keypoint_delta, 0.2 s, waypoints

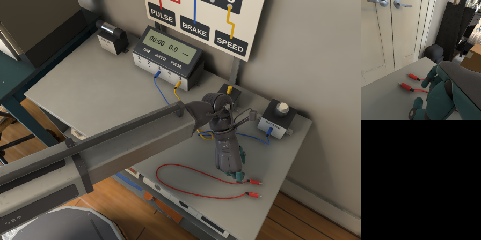R 168 785 281, 44 89 -4, -13 2 -99, 10, tips 18 27 104, 17 68 106, 7 36 86, -8 32 79, -18 32 71. Base. Camera 827, -3 86 50, 100 3 0

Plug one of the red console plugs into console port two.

R518514488498502486496501496t500500500i500500500m500500500r500500499l500500500 B500500500
